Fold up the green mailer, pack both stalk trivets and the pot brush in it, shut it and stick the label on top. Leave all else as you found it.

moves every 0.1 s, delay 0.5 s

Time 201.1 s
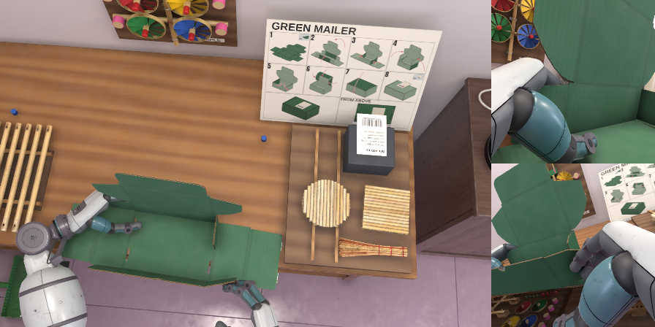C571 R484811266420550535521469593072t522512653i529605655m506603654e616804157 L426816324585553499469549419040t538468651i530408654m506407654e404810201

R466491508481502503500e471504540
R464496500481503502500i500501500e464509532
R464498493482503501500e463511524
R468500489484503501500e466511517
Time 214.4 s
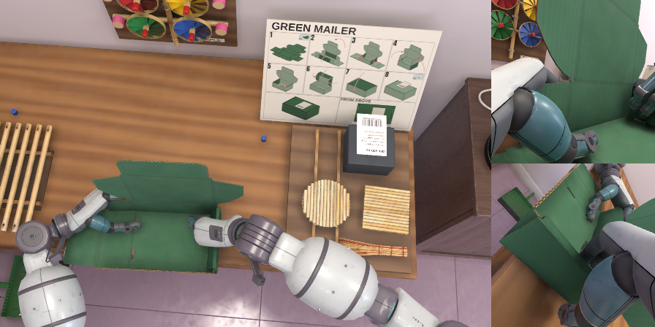C571 R479809315507591540400506505043t522529653i530590654m506592654e598766240 L425816324585552498469548418038t540466651i530409654m506407654e404810201

Rt501512500m500485494
Rt501508500i500495500m501486494
Ri500496500m501486494
Rt500502500i500496500m501486493
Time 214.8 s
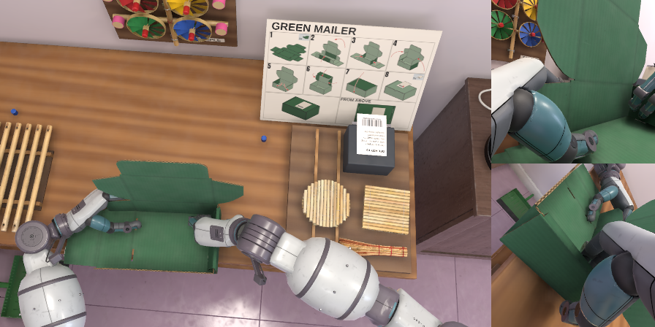C571 R478809315506591541400505504034t522534652i530589654m506588654e598767240 L425816324585552498469548418038t540466651i530409654m506407654e404810201

Rt500504498i500496500m501486493
Rt499505498i500496500m501486493
R502501503500500500500t499505498i500495500
Rt498507497
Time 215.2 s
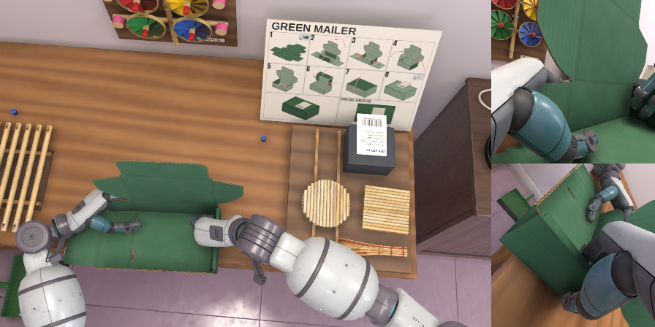C571 R478810315506591541400505504015t523546654i531583655m505579652e598767240 L425817324585552498469548418038t540466651i530409654m506407654e404810201

Rt498509496i500495499m500487493
Rt498510496
R502501502500501501500t500502499i499491497m500505503
R501501502500500504500t501513496i498484495m500502502
